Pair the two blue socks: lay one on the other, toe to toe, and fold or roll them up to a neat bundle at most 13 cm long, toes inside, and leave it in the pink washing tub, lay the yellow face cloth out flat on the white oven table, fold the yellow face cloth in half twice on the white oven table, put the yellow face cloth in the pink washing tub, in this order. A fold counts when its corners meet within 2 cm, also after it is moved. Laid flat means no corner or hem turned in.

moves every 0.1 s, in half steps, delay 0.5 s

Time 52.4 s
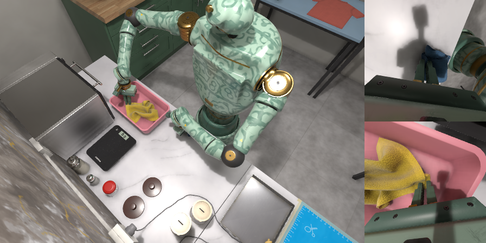C559 R419750432496598479402500520009e438658502 L505749384516597517569476569006e546687323

R499496503
R501490502500500500504
R503488507500500500500
R504486514500500500504
R502486516
R502488516
hold
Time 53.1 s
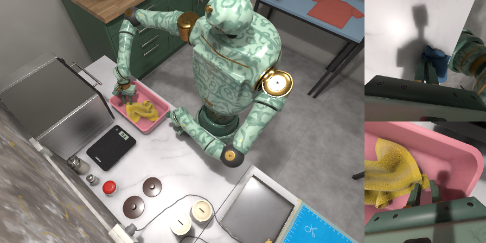C559 R419750433495598479402500521025e438658502 L505749384517597517568476569006e546687323

R501498502
hold
hold
hold
hold
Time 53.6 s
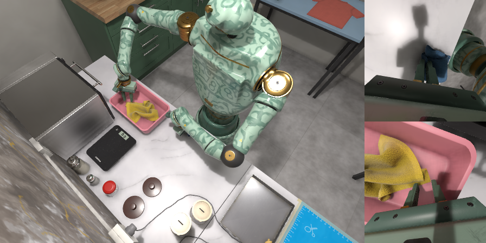C559 R420746436495598479402500521032e441656506 L505749384517597517568476569006e546687323

hold
R497500499
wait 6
R496512495490500502497
R492524490480500504500
R492528490484500504500
R496522491
R500512494
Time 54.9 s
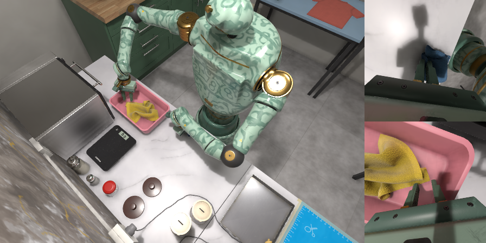C559 R419746436495598479402500521032e441656507 L505749384517597517568476569006e546687323

R499512498502500499493
R500512500
R498512501500500500497
R498512501500500500490
R496512502503500501500
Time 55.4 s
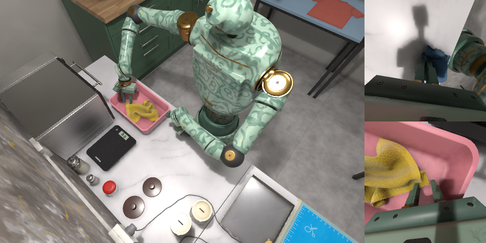C559 R418750434493595469402499521029e441658507 L505749384516597517568476569006e546687323

hold
R499512503503500501496
R499512503
hold
hold
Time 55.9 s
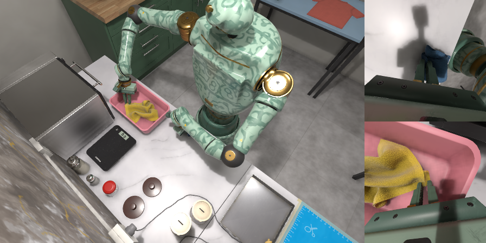C559 R418750434494595468402501521013e441658507 L505749384516597517568476569006e546687323

hold
hold
hold
hold
hold
R499512503503500501495
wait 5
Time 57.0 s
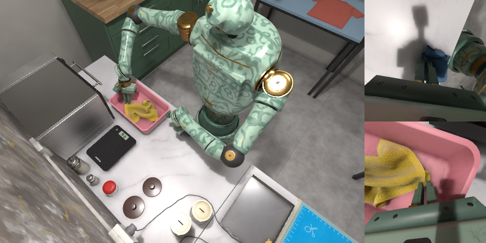C559 R418750434493595469402500521009e441658507 L505749384516597517568476569006e546687323

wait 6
R504486505510502498500 L512502508501500497500
R509460505520504496500 L516480513502500495500
R510438502524504495500 L514460514503500497490
R514426503526504494500 L512444512505500496500
R515422505526506496500 L510440513505500496500
R515422505526506496500 L508438514504498494500
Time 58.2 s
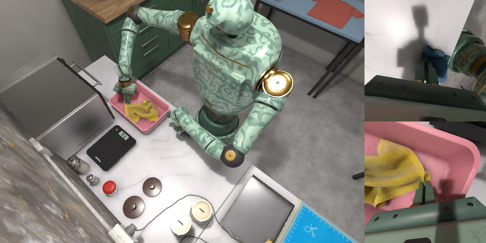C559 R418750434493595470402500521004e441657507 L505749384517597518568476569006e546687323

R514418507519506494500 L500440515504492494500
R513414510514508496500 L490438517505484496500e484468498
R513406516508512499500 L476436521506474498500
R512396519504514498500 L467434525506466498500
R513394521502514499500 L459434528506464498500
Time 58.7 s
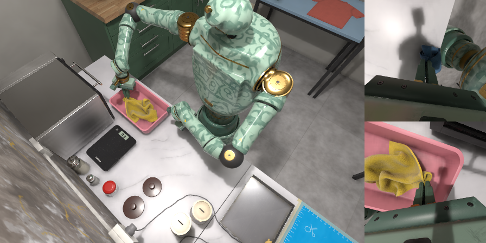C559 R421734434497599489403500525003e440653505 L508738388520596520568472568004e543681320

R511398521502512499500 L455438527506464498500
R510404520502512499500 L451448527504466498500
R509412516500512500500e508474508 L449460530504466498500e483482511
R505430513499510503500 L451472527500466500500
R505444511498508505500 L453484524496464500500
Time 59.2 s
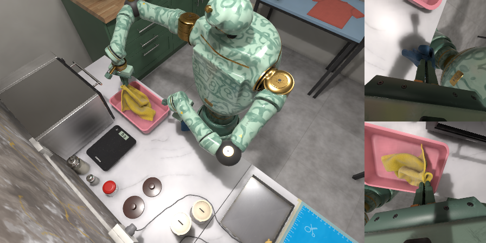C559 R424709437499600499406500533003e441647507 L504720393518594528552467578004e538670320

R502450510494506507500 L453490524496464500500
R501454508493506505500 L451494523496464502500
R501456508493506505500 L447496524496464502500
R501456508494506507500 L446500527497464503500
R501456508494506507500 L444502527497464503500
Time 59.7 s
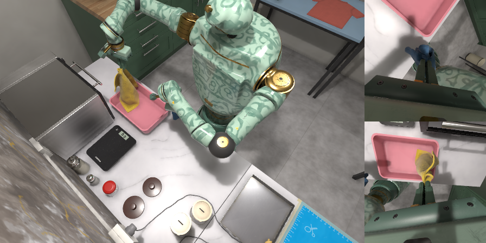C559 R427684441499600498410499543003e443641511 L490707400510593535523463590004e530661325

R501458508494506507500 L444502527499464503500
R500458506496506506500 L443502526501462502500
R500456506496506506500 L443500526502462504500
R500456506494506507500 L443500526502464504500
R501458508493506505500 L444502527502464504500
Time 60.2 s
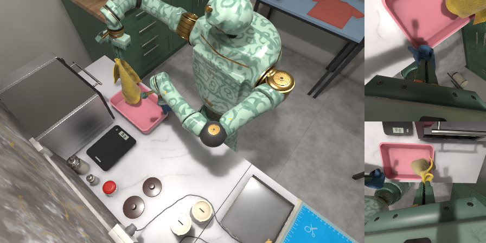C559 R427671443493599493412497548003e446639514 L476705407498594533491467594004e523656333

R501458508493506505500 L444502527503464503500
R501458508494506507500 L443502526504464505500
R500460506494506507500 L447500524504466505500
R500464506496504506500 L455500521504470505500
R502478504497502503500 L473500513503482503500
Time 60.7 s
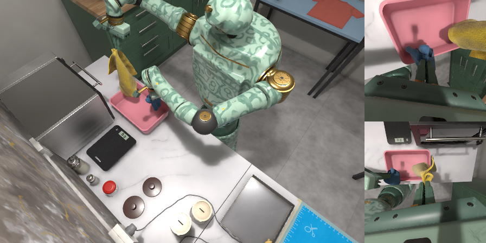C559 R427659445486598488415494553003e447637515 L460706414486594530459467585004e517653344

hold
hold
hold
hold
hold
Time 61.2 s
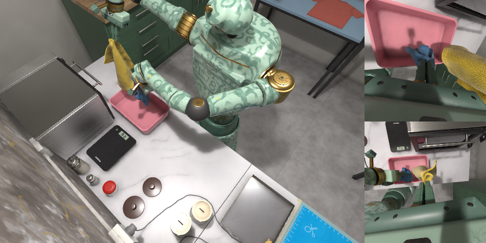C559 R426649447480597484418493557003e447635515 L445706421474593527435463567004e512652357

R503498501500502500500
hold
hold
hold
hold
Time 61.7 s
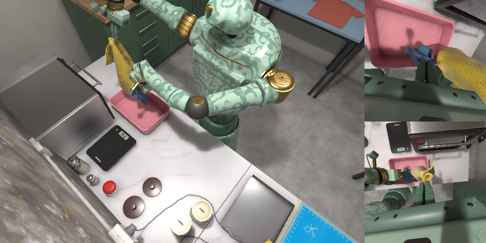C559 R427648447480596483419493558003e447635515 L444706422473593527434462565004e512652358

hold
hold
hold
hold
hold
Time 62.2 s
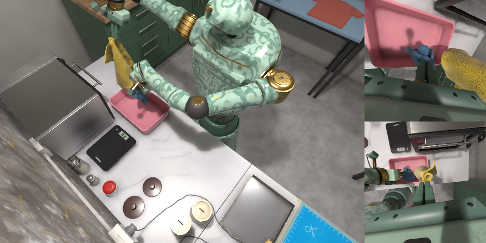C559 R427648447480597483419493558003e447635515 L444706422473593527434462565004e512652358

hold
hold
hold
hold
hold
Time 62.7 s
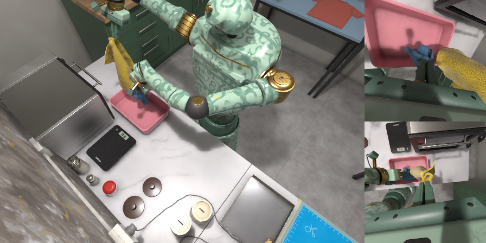C559 R427648447480597483419493558003e447635515 L444706422473593527434462565004e512652358

hold
hold
hold
hold
hold
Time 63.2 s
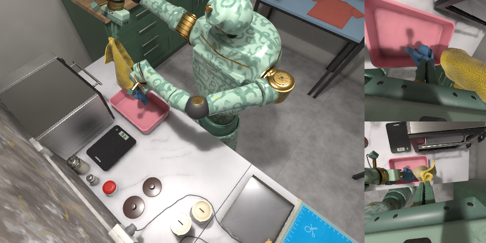C559 R427648447480597483419493558003e447635515 L444706422473593527434462565004e512652358

hold
hold
hold
hold
hold
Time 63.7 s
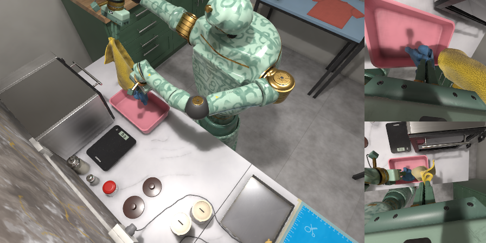C559 R427648447480597483419493558003e447635515 L444706422473593527434462565004e512652358

hold
hold
hold
hold
hold
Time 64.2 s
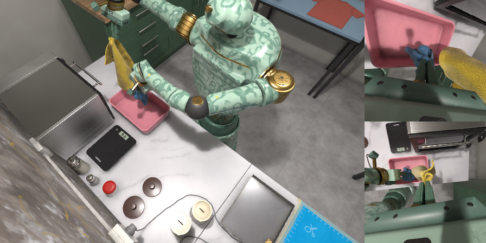C559 R427648447480597483419493558003e447635515 L444706422473593527434462565004e512652358

hold
hold
hold
hold
hold
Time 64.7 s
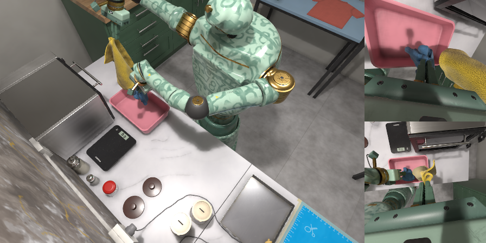C559 R427648447480597483419493558003e447635515 L444706422473593527434462565004e512652358

hold
hold
hold
hold
hold
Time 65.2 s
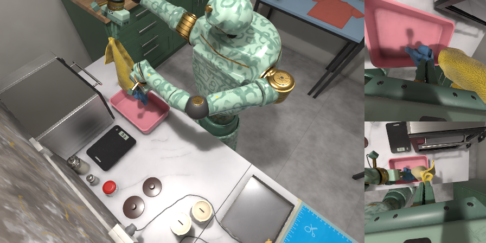C559 R427648447480597483419493558003e447635515 L444706422473593527434462565004e512652358

hold
hold
hold
hold
hold
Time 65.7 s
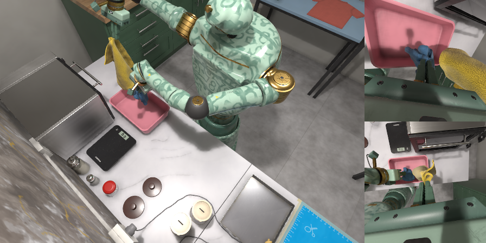C559 R427648447480597483419493558003e447635515 L444706422473593527434462565004e512652358

hold
hold
hold
hold
hold
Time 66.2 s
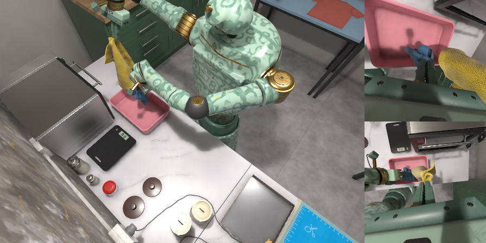C559 R427648447480597483419493558003e447635515 L444706422473593527434462565004e512652358

hold
hold
hold
hold
hold
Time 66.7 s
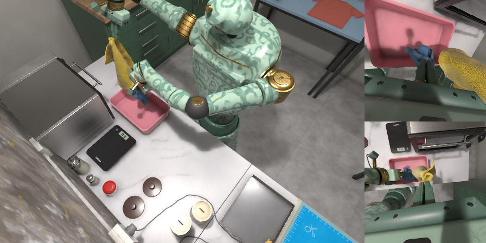C559 R427648447480597483419493558003e447635515 L444706422473593527434462565004e512652358

hold
hold
hold
hold
hold
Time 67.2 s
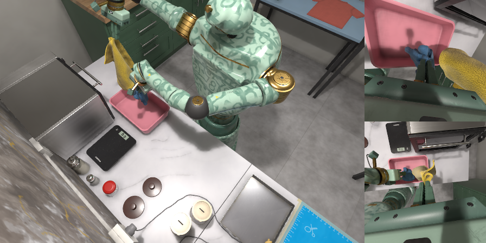C559 R427648447480597483419493558003e447635515 L444706422473593527434462565004e512652358

hold
hold
hold
hold
R496500506496506502500 L495524504503498503500
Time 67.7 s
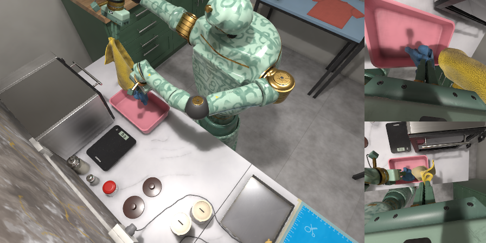C559 R427648447480597483419493558003e447635515 L444706422473593527434462565004e512652358

R492502512491512504500 L490550508507498506500
R489502515490514506500 L490562513508500510500
R487502516490514506500 L491564510508500510500
R489502515489514505500 L494564507508500510500
R490502513489514505500 L498560501508500508500
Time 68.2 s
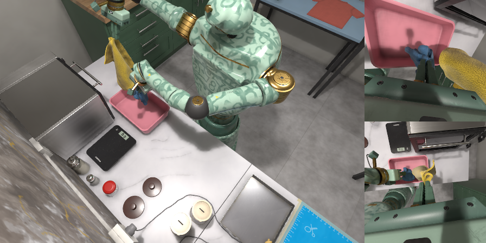C559 R426648448479596483420493560003e448635516 L443708422472592527434461564004e512654358

L512548488503500501500
R499500503 L525538477497498497500
L529532471492498492500
L531530470489500489500
L532530472489500489500
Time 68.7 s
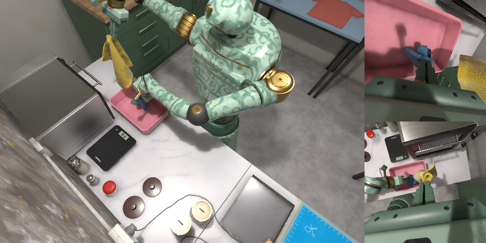C559 R423649451472593477428496569003e450640520 L441725424466588534437452562004e514665358

L530530473491500489500
L528530473491500489500
L525530477492500492500
L523528477492500492500
L521526478492500492500
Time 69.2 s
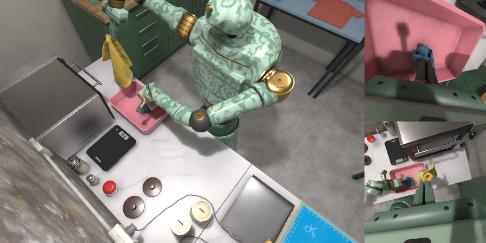C559 R423649452471593476430497571003e451641521 L448735418470591529435459564004e516670354

L514516486
hold
hold
hold
hold
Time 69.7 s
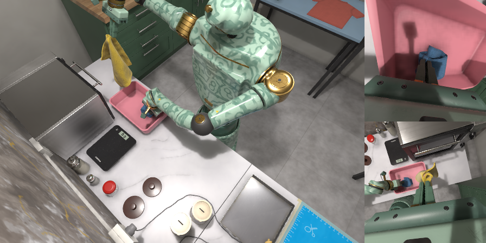C559 R423649452471593476430496571003e451641521 L455743411478595522432469567004e518672351

hold
hold
hold
hold
hold
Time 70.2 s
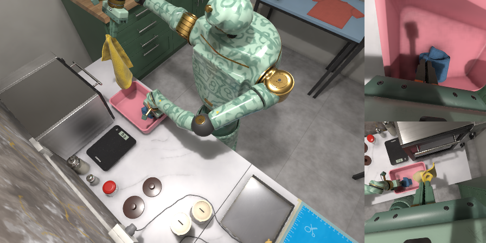C559 R423649452471593476430496571003e451641521 L456745410479596521432471567004e518673350

hold
hold
hold
hold
hold
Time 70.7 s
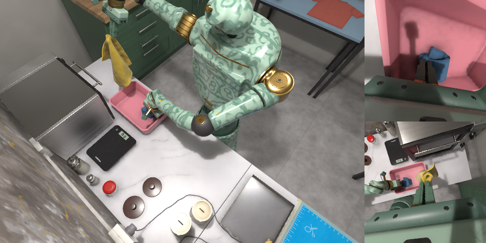C559 R423649452471593476430496571003e451641521 L456745410479596521432471567004e518673350

hold
hold
hold
hold
hold
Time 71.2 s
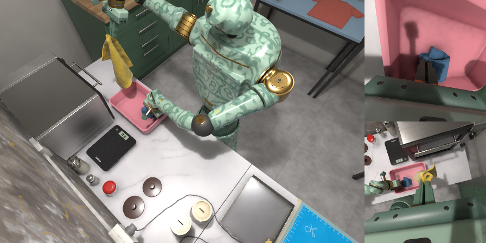C559 R423649452471593476430496571003e451641521 L456745410479596521432471567004e518673350

hold
hold
hold
hold
hold
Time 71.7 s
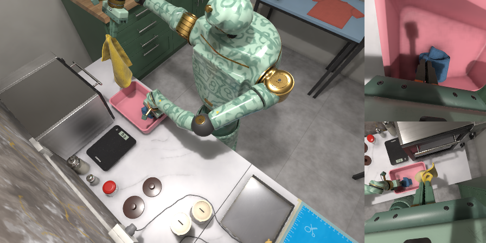C559 R423649452471593476430496571003e451641521 L456745410479596521432471567004e518673350

hold
hold
hold
hold
hold
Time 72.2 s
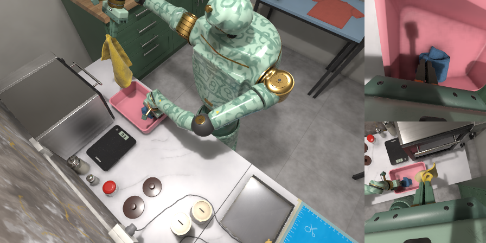C559 R423649452471593476430496571003e451641521 L456745410479596521432471567004e518673350

hold
hold
hold
hold
hold
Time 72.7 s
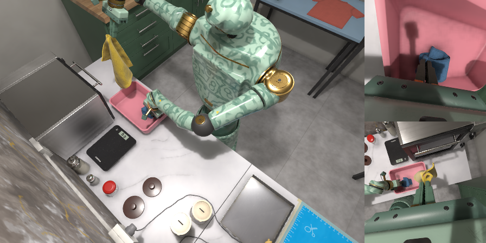C559 R423649452471593476430496571003e451641521 L456745410479596521432471567004e518673350

hold
hold
hold
hold
hold
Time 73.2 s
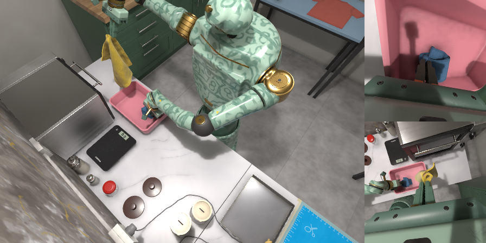C559 R423649452471593476430496571003e451641521 L456745410479596521432471567004e518673350

hold
hold
hold
hold
hold
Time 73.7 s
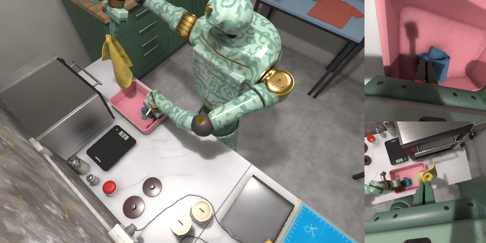C559 R423649452471593476430496571003e451641521 L456745410479596521432471567004e518673350

hold
hold
hold
L504498498500500500512
L507496495500500500528
L508496492
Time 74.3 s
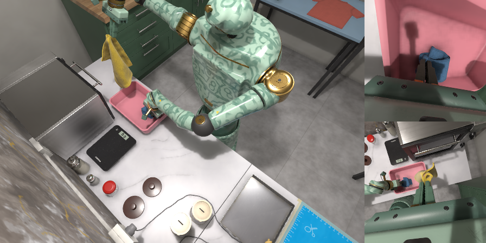C559 R423649452471593476430496571003e451641521 L456745410479596521432471567004e518673350

L506492493
L505474496493500494500
L506456498488500488500
R504500498 L510446492488498486500
R508500494500502500500 L517442484488496488503
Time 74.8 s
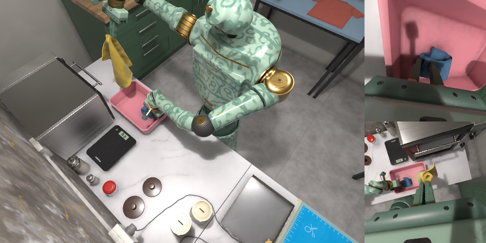C559 R423649452471593476430496571003e451641521 L457745409479596521432471567032e518672349

R517502484499504498500 L532444467497490493500
R523504477499506498500 L545446451506484500503
R527506471499506498500 L555446438512482502500
R533506469498506496500 L559446434513480501500
R537506465500508494500 L563450433513478501500
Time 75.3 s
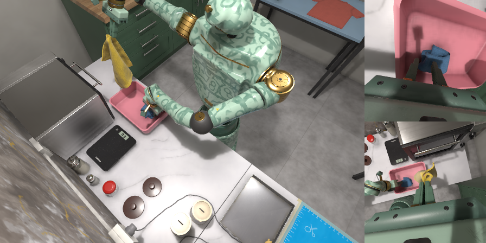C559 R423649452471593476430497571003e451641521 L458736407486598514430480568032e516665350

R543506456500508494500 L567456431514474503500
R549506447500512494500 L571464432523464503500
R557506439501516491500e479446450 L573472431533454506503
R567504431502518488500 L574478428537448506500
R570504428502518488500 L577482429539450505500
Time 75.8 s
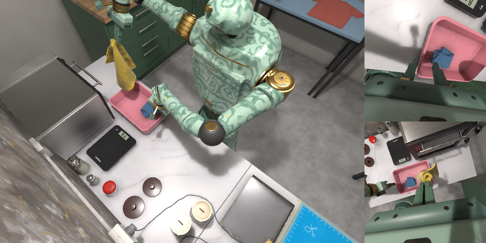C559 R430651445472593478434499575003e448637517 L472720392485597517419477555038e529652325

R569506426502516488500 L578484431543452504500
R569506426502516488500 L576484432544454501500
R571504425502518488500 L575484430545456499500
R571504425500518489490 L575484430547458498500
R571504425500516489500 L575482430550462495500
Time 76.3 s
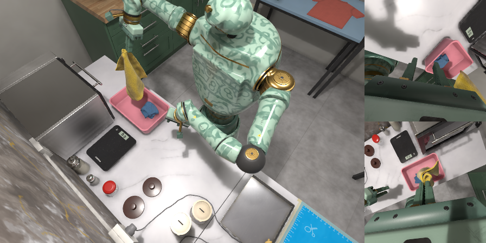C559 R443652430477596483444501583003e444625506 L489712375471590532408465517041e555653305

R570506428502516488500 L573482431552464494500
R567512427502518488500 L566482436553466493500
R565520427499518487500 L558484446551470492500
R557526435496522480500 L540488462534480494500
R549530445493528473500 L525494477514492498500
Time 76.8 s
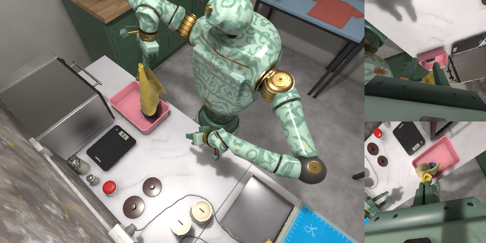C559 R463654410484598489460503591003e442608480 L511707355452572550413469461041e603657300

R541534453493532468500e488530460 L514496486504498498500
R539536453493534468500e485536463 L508498494
R539538453496532469500
R538538456498530468500 L502500499
R536540457500530468500
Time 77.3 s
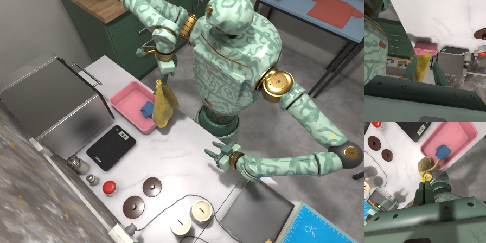C559 R481658390494600494477505597003e447601455 L527703339439551561428498430041e630653310

R534540458502530469500
R531536461503528471500
R527530465502524473500
R515516479500516485500
hold
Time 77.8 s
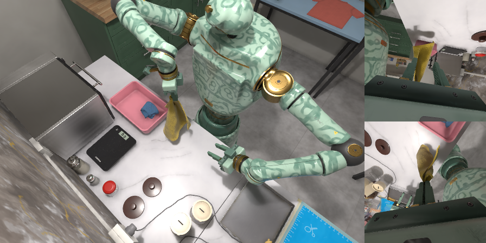C559 R492669377520597490510508599003e444609444 L530702337439550561429500430041e632652312

hold
hold
R500500500
hold
hold
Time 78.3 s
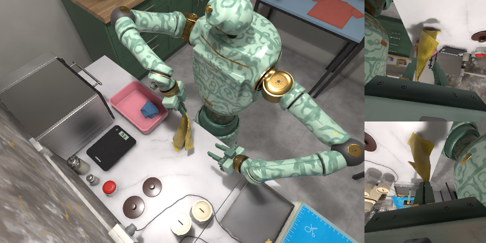C559 R500678368539591486534500594002e442618437 L529702337439550561429500430041e631652312

hold
hold
hold
hold
hold
